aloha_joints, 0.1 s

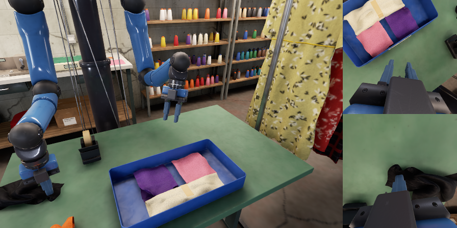R joints 4 18 77 -2 -95 -16, 546 -258 14, 0 -3 -100, 19 -98 3, 0. L joints 9 10 112 21 -109 -43, 516 211 162, 24 -30 -92, -68 -73 6, 34. Torso joints 716. Base. Camera 1115 -57 548, -79 36 -49, 42 91 -1
[0.161, 0.172, 1.962, 0.363, -1.906, -0.743, 0.36, 0.076, 0.314, 1.345, -0.033, -1.654, -0.271, 0.00, 0.716, 0.000, 0.000, 0.000]

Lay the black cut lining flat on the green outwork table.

[0.162, 0.171, 1.964, 0.363, -1.906, -0.743, 0.36, 0.083, 0.308, 1.379, -0.014, -1.686, -0.248, 0.16, 0.716, 0.000, 0.000, 0.000]
